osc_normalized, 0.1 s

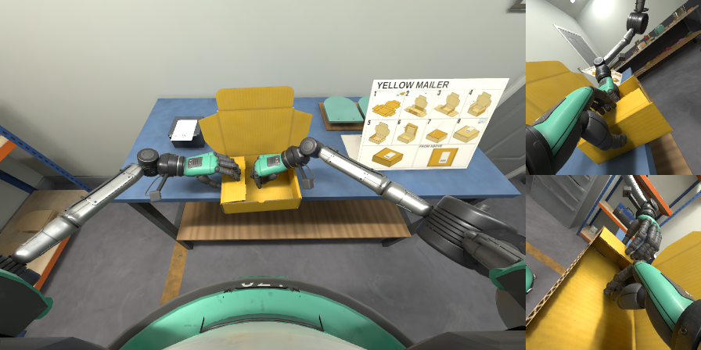R 446 4 16, 5 23 -97, -3 97 23, 0, tips 15 54 119, 26 47 124, 4 45 121, -12 51 121, -27 53 110. L 424 104 67, 6 -56 -82, -9 82 -57, 56, tips 15 -9 124, 21 -80 125, 4 -82 125, -12 -80 121, -27 -80 109. Base. Head -1 52. Camera 96 0 564, 58 -1 -82, -1 -100 0

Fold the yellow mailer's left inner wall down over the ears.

[0.000, 0.000, 0.000, 0.000, 0.000, 0.000, 1.00, 0.000, 0.000, 0.000, 0.000, 0.000, 0.000, 0.000, 0.000, 0.000, 0.000, 0.000, 0.000, 0.000, 0.000, 0.000, 0.003, 0.000, -0.023, 0.099, 0.004, -0.016, -0.06, 0.000, 0.000, 0.000, 0.000, -0.012, 0.000, 0.000, -0.072, 0.001, 0.000, 0.015, 0.000, 0.000, 0.015, 0.000, 0.000, 0.000, 0.000, 0.000, 0.000]
